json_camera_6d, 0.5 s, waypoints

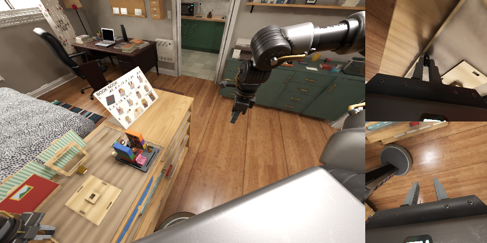R 225 -19 555, 0 67 75, 38 -69 62, 37. L -544 451 510, 18 66 73, 2 -74 67, 14. Base. Head -18 48. Camera 720, 0 -67 -74
{"right": {"position": [0.225, -0.019, 0.555], "rotation": [-0.927, -0.282, 0.249, 0.376, -0.690, 0.618], "gripper": 0.037}, "left": {"position": [-0.544, 0.451, 0.510], "rotation": [-0.984, 0.105, 0.142, 0.017, -0.742, 0.670], "gripper": 0.014}, "base": [0.000, 0.000, 0.000], "head": [-0.319, 0.839]}

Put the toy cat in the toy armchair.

{"right": {"position": [0.226, -0.020, 0.555], "rotation": [-0.927, -0.283, 0.248, 0.376, -0.690, 0.618], "gripper": 0.037}, "left": {"position": [-0.461, 0.411, 0.517], "rotation": [-0.772, -0.339, 0.538, 0.621, -0.585, 0.521], "gripper": 0.000}, "base": [0.000, 0.000, 0.000], "head": [-0.318, 0.838]}
